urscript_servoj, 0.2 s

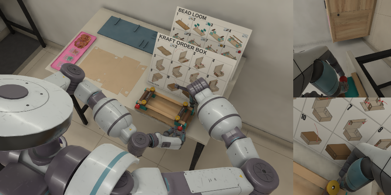R joints 72 51 -76 102 48 -68 57, 675 -231 838, -25 1 -97, 97 -3 -25, 0, tips 21 45 154, 24 70 155, 9 55 93. L joints 72 16 -109 115 -22 -68 17, 499 -226 861, 89 1 -45, -2 100 0, 7, tips 23 -39 153, 24 -77 155, 9 -56 78. Torso joints 526. Base. Camera -41 -398 2068, 45 28 -85, 47 -88 -5
servoj([1.2479, 0.8928, -1.3180, 1.7802, 0.8384, -1.1950, 0.9909]) # right
rq_move(255) # right
set_thumb([0.021, 0.045, 0.154]) # right
set_index([0.024, 0.070, 0.155]) # right
set_middle([0.009, 0.055, 0.093]) # right
servoj([1.2534, 0.2726, -1.8938, 2.0115, -0.3919, -1.1807, 0.2972]) # left
rq_move(240) # left
set_thumb([0.023, -0.039, 0.153]) # left
set_index([0.024, -0.077, 0.155]) # left
set_middle([0.009, -0.056, 0.078]) # left
set_torso([0.526])
set_base([0.000, 0.000, 0.0000])

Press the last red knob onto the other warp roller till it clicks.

servoj([1.2464, 0.8920, -1.3189, 1.7781, 0.8384, -1.1937, 0.9905]) # right
set_index([0.024, 0.070, 0.154]) # right
servoj([1.2643, 0.2713, -1.8985, 2.0013, -0.3862, -1.1717, 0.3086]) # left
rq_move(255) # left
set_thumb([0.026, -0.062, 0.145]) # left
set_index([0.027, -0.055, 0.147]) # left
set_base([0.000, 0.000, 0.0001])
